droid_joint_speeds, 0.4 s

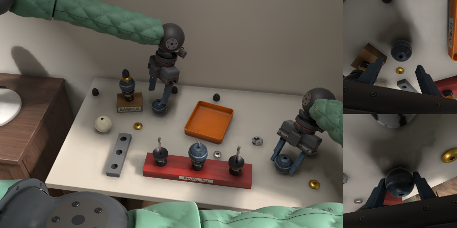R joints 76 71 -97 92 -72 89 -131, 640 -550 25, -43 26 -87, -52 -85 0, 55. L joints 96 7 -115 80 108 -80 28, 776 -116 87, -20 17 -97, -63 -78 0, 70. Torso joints 714. Base. Camera -78 -430 913, 67 21 -71, 28 -96 -2

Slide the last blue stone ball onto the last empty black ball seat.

[0.13, 0.04, 0.01, 0.14, 0.03, 0.11, 0.09, 0.59, 0.00, 0.00, 0.00, 0.00, 0.00, 0.00, 0.00, 0.37, 0.002, 0.000, 0.000, 0.000]
